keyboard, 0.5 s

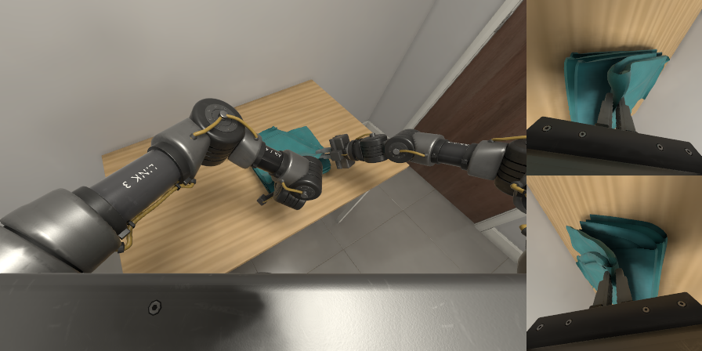R 219 633 494, -58 69 44, 36 70 -62, 8. L 56 632 401, -8 69 72, -36 -70 62, 8. Base. Head 0 58. Camera 724, 0 85 53, 100 0 0

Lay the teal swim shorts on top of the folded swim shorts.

R> d6 f11 s12 x4 L> d7 f12 s13 i1 x8
